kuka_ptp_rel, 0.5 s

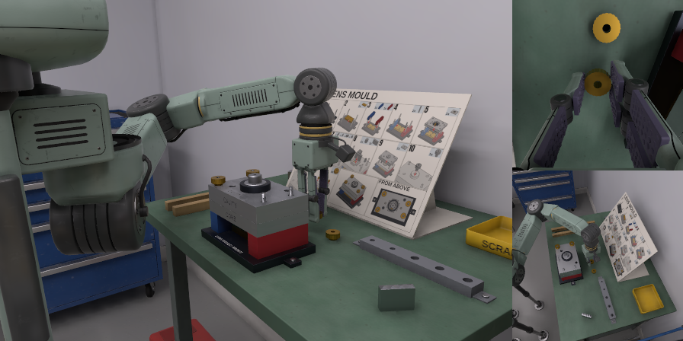R joints -60 103 74 115 71 99 24, 641 -3 897, 0 0 -100, -99 -12 0, 26. Torso joints 568. Base. Camera 76 -605 1188, 56 79 -24, 81 -58 -4

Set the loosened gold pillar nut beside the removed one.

PTP_REL {A1 0.01, A2 -2.37, A3 1.84, A4 1.11, A5 2.51, A6 -0.77, A7 7.02}
GRIP(40.4)
